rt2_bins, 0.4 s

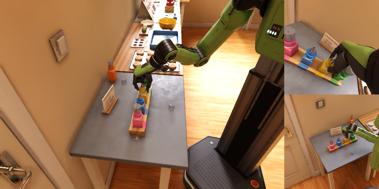R 459 -319 118, 0 0 -100, 76 -65 0, 17, tips 11 24 125, 20 66 126, 7 45 70, -11 42 62. Base. Camera 794 266 657, -38 -66 -65, -86 51 -2

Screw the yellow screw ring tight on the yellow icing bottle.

0 128 128 128 128 128 128 198 126 109 132 124 146 133 128 128 128 128 128 128 128 128 128
